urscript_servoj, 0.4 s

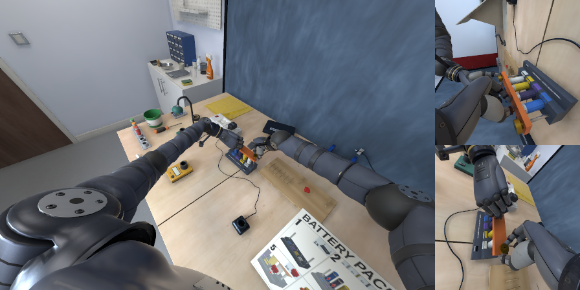R joints 76 2 -97 58 66 -42 26, 638 99 119, 0 -1 -100, 77 64 0, 11, tips 12 28 124, 15 62 125, 7 45 69, -10 41 62, -22 40 56. L joints 44 29 -33 52 104 -69 -148, 669 201 113, 70 -40 -60, 49 87 -1, 1, tips 15 -35 124, 16 -58 126, 7 -43 74, -9 -40 66, -22 -39 60. Torso joints 713. Base. Head 29 46. Camera 118 38 686, 62 33 -71, 48 -88 0
servoj([1.3276, 0.0406, -1.6994, 1.0051, 1.1604, -0.7294, 0.4541]) # right
rq_move(226) # right
set_thumb([0.012, 0.028, 0.124]) # right
set_index([0.015, 0.062, 0.125]) # right
set_middle([0.007, 0.045, 0.069]) # right
set_ring([-0.010, 0.041, 0.062]) # right
set_little([-0.022, 0.040, 0.056]) # right
servoj([0.7730, 0.5110, -0.5767, 0.9150, 1.8114, -1.2073, -2.5878]) # left
rq_move(252) # left
set_thumb([0.015, -0.035, 0.124]) # left
set_index([0.016, -0.058, 0.126]) # left
set_middle([0.007, -0.043, 0.074]) # left
set_ring([-0.009, -0.040, 0.066]) # left
set_little([-0.022, -0.039, 0.060]) # left
set_torso([0.713])
set_base([0.000, 0.000, 0.0000])
set_head([0.4983, 0.7978])

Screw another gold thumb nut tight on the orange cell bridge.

servoj([1.3256, 0.0323, -1.6972, 0.9900, 1.1693, -0.7288, 0.4438]) # right
rq_move(216) # right
set_thumb([0.005, 0.027, 0.125]) # right
set_index([0.025, 0.065, 0.125]) # right
set_middle([0.007, 0.045, 0.068]) # right
set_ring([-0.010, 0.041, 0.061]) # right
servoj([0.7785, 0.4963, -0.5891, 0.8792, 1.7976, -1.2078, -2.6000]) # left
rq_move(247) # left
set_thumb([0.015, -0.035, 0.125]) # left
set_index([0.017, -0.063, 0.127]) # left
set_little([-0.021, -0.039, 0.059]) # left
set_base([0.000, 0.000, -0.0001])
